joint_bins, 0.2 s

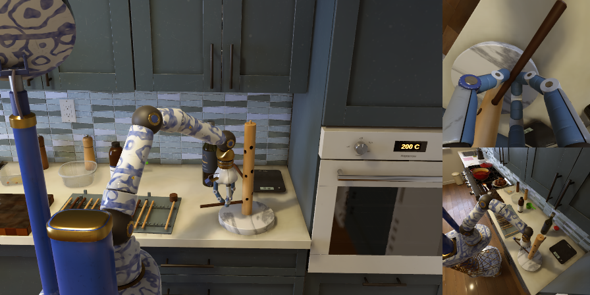R joints 11 35 -38 92 24 60 -75, 449 -307 93, 0 -2 -100, 94 33 0, 6, tips 0 -19 147, 6 4 146, -5 4 146. Torso joints 575. Base. Camera -969 -372 906, 92 5 -38, 6 -100 1

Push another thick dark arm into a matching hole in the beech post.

124 136 123 118 135 134 165 0 128 128 128 128 128 128 128 128 128 128 128 128 128
